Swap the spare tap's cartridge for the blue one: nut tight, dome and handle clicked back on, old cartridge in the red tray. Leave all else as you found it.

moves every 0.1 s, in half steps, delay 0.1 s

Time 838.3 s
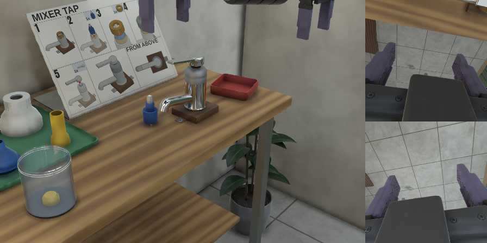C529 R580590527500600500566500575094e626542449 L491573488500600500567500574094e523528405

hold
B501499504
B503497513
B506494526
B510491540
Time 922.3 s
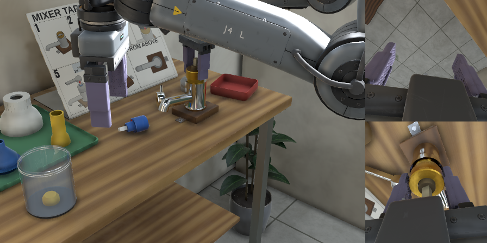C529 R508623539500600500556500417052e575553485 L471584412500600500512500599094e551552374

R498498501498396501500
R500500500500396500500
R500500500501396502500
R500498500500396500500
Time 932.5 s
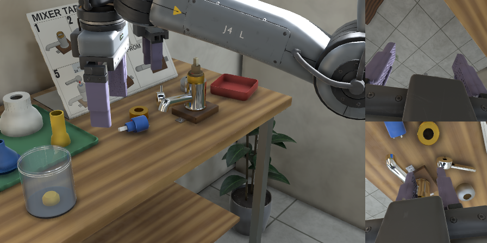C529 R482614535499600500446500584035e553527545 L471584412500600500512500599094e551552374

R587468513499470498500e561438570
R593474513499486498500
R580486511
R557494509
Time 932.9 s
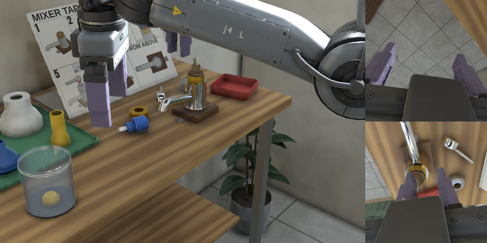C529 R501607538500600501425500566035e566515559 L471584412500600500512500599094e551552374

R528498505
hold
hold
hold
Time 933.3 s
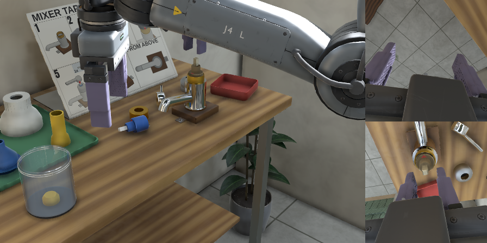C529 R508606539500600500425500566035e573511562 L471584412500600500512500599094e551552374

hold
Re508514492
Re516530483
Re519536478
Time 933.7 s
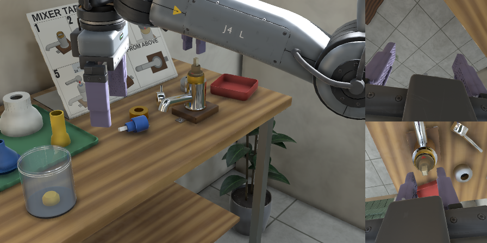C529 R508606539500600500425500566035e573512562 L471584412500600500512500599094e551551374

Re518538474
Re517540470
Re516542467
R501500502e512538468
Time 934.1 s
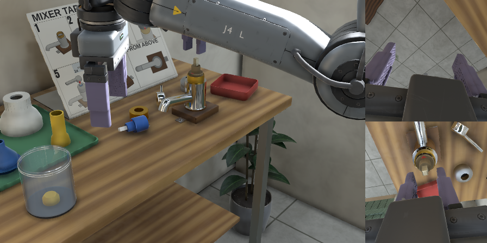C529 R508606539500600500425500566035e577520556 L471584412500600500512500599094e551552374

R501500502e507524479
hold
hold
hold
R500522500e499496504
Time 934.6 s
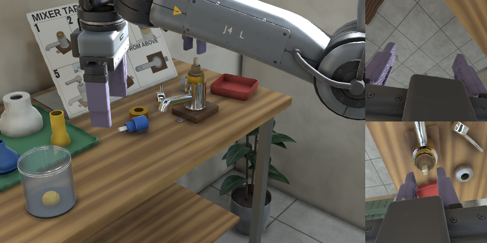C529 R508606539500600500425500566035e578526551 L471584412500600500512500599094e551552374

R500542500e498494507
R500540500e496492507
R500530500e496490507
R500516500e498492507
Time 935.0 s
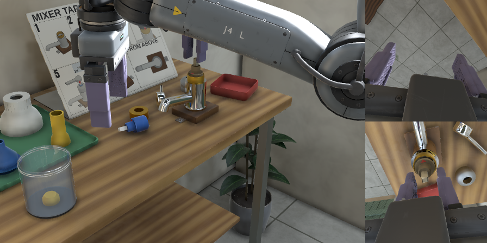C529 R508613539501600500425500566035e578525552 L471584412500600500512500599094e551552374

hold
hold
R500500500500500500466
hold
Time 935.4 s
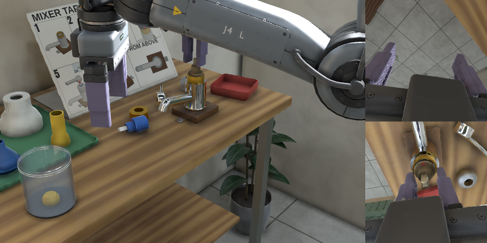C529 R508615539500600500425500566035e577524553 L471584412500600500512500599094e551552374

hold
hold
hold
hold
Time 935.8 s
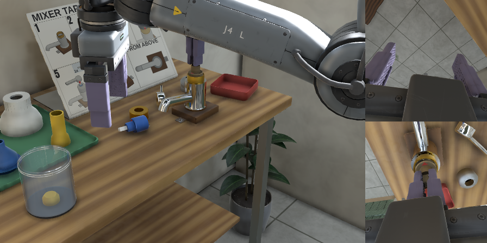C529 R509615539501600500425500566009e577524553 L471584411500600500512500599094e551552374

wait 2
R496492501
R496482501
R499468502e501478518
R498460501e497464528
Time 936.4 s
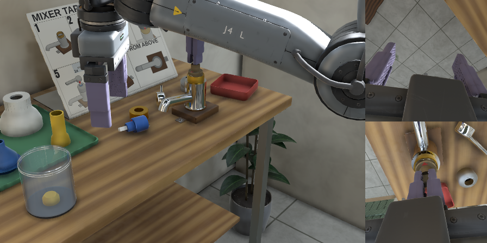C529 R508613539501600500425501566009e577523554 L471584412500600500512500599094e551552374

R498458501501500502500e496460530
R500462500e495464526
R502476499e496478516
hold
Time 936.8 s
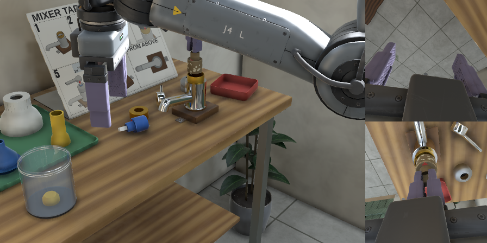C529 R508605539500600500425499566009e576516559 L471584412500600500512500599094e551552374

hold
hold
R516496518500504500500e511476516
R532494539500510500500e523450531
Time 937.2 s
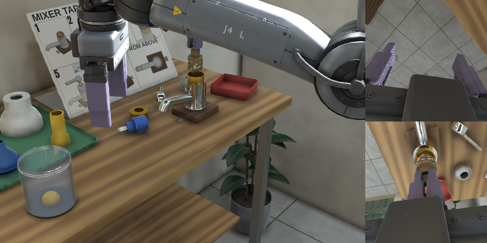C529 R508604539500600500425500566009e575515560 L471584412500600500512500599094e551551374

R551498563500524500500e537436535
R564506573498542501500
R568516579498556501500
R566524581500564500500
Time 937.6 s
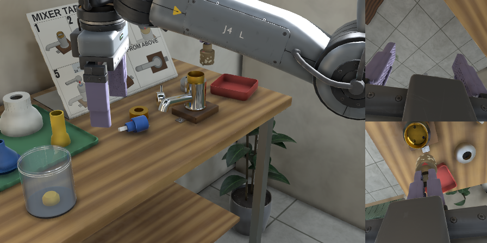C529 R519604551500600500439500579009e583502567 L471584412500600500512500599094e551552374

R563536576500568500500
R559546569500564500500
R547556555500550500500
R535560542500536500500
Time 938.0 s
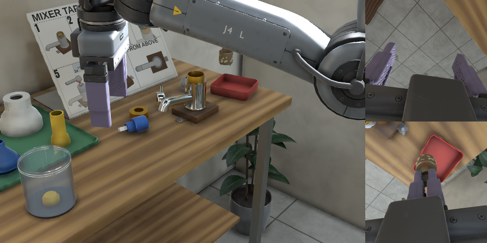C529 R533612568500600500485500599009e590495569 L471584412500600500512500599094e551552374

R522556525502522499500
R512546513502510499500
R505526503
R500506500
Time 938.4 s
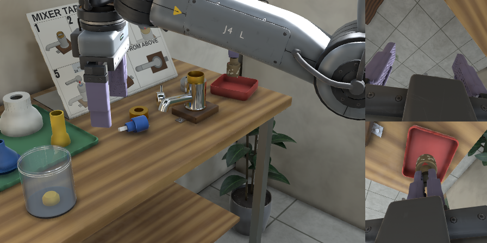C529 R538624574500600500504500600009e592503565 L471584412500600500512500599094e551552374

hold
hold
R500500500
Re515520487
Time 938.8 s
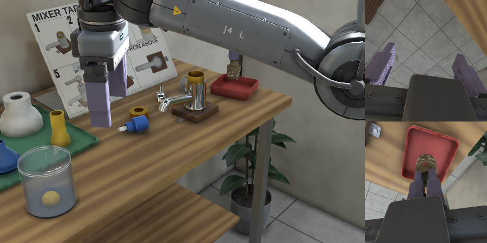C529 R538625574500600500504500600009e592504565 L471584412500600500512500599094e551552374

Re531544471
Re534554459
R501500502e531558454
R501500502e525562449
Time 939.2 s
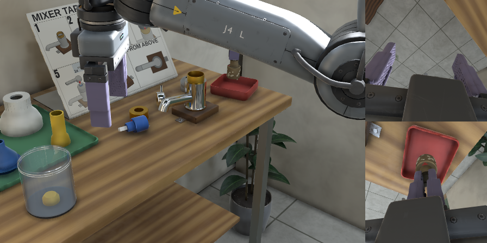C529 R538625574500600500503500600009e597512560 L471584412500600500512500599094e551551374

Re518562445
R502500501e510562441
R501500502502502499500e504560439
Re495558437
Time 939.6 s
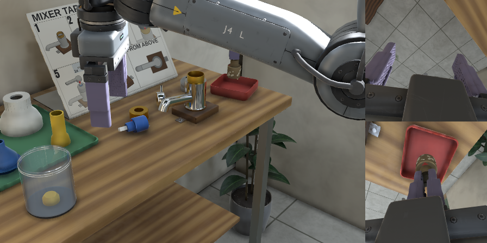C529 R538624575500600500503500600009e601525548 L471584412500600500512500599094e551552374

Re488556435
Re480552435
R502502499e473548435
Re469544434
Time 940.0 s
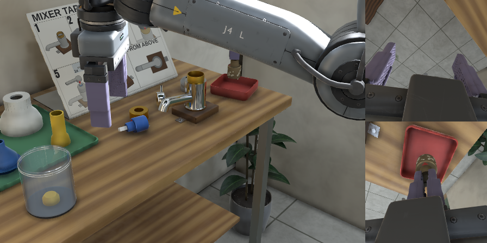C529 R538624575500600500504500600009e599538533 L471584412500600500512500599094e551552374

Re465538435
Re462534438
R500498500499500498500e463528442
Re452534426
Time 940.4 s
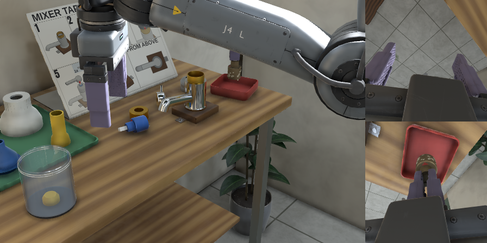C529 R538625575500600501503499600009e593545521 L471584412500600500512500599094e551551374

R498504492e464524437
R500500500e478514450
Re481510455
Re483508461
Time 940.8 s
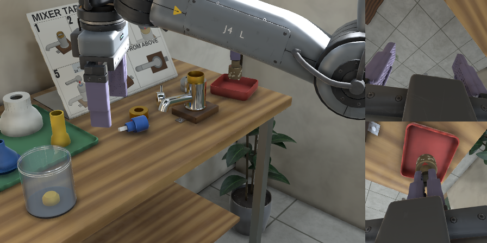C529 R538625574500600499504501600009e584551507 L471584412500600500512500599094e551551374

Re489506470
hold
hold
hold
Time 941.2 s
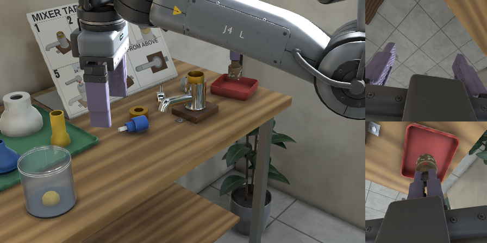C529 R538625574500600500504500600009e581552501 L471584411500600500512500599094e551551374

hold
R500500500
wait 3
R500516500
R500532500
R502536499
